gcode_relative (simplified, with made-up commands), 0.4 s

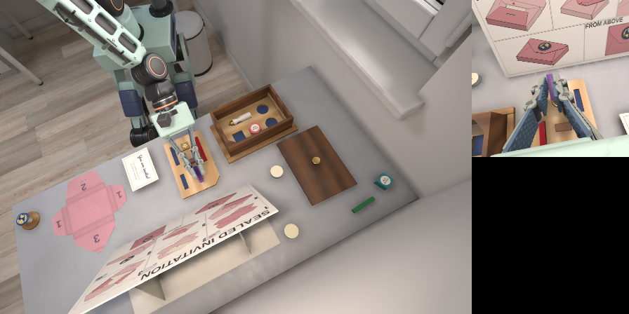R 546 231 84, 70 22 -68, 38 -92 9, 11. Base. Camera 810 380 748, -39 -5 -92, 10 99 -9

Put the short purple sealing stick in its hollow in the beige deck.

G91 G1 X-1.2 Y-47.7 Z-30.1 A-0.4 B-0.3 C-3.8 S0.0
